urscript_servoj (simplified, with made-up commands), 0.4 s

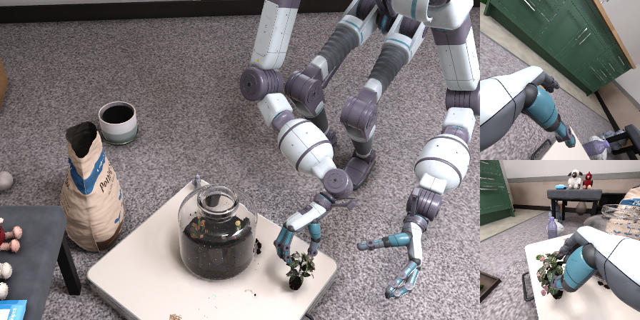R joints 63 4 -75 80 142 78 -47, 659 201 226, 48 31 -82, 73 -67 17, 46, tips 22 23 153, 29 89 154, 6 91 155. L joints 17 19 12 105 20 -7 87, 644 425 361, 82 -51 -27, -50 -86 8, 119, tips 21 14 152, 30 -130 154, 6 -130 154. Torso joints 129. Camera 1518 578 1526, -58 -41 -70, -61 79 4
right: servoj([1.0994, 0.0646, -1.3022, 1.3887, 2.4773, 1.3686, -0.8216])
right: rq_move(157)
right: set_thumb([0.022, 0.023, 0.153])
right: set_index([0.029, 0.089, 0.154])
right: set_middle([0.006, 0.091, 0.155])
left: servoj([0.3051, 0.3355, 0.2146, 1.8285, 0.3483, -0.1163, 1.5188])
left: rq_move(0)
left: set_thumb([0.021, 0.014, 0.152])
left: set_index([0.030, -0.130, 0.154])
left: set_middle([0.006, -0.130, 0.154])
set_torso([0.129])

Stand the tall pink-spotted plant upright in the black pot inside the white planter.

right: servoj([1.1083, 0.0793, -1.3005, 1.4589, 2.4962, 1.4119, -0.8603])
right: rq_move(189)
right: set_thumb([0.021, 0.029, 0.153])
right: set_index([0.030, 0.087, 0.153])
right: set_middle([0.006, 0.086, 0.154])
left: set_thumb([0.021, 0.013, 0.152])
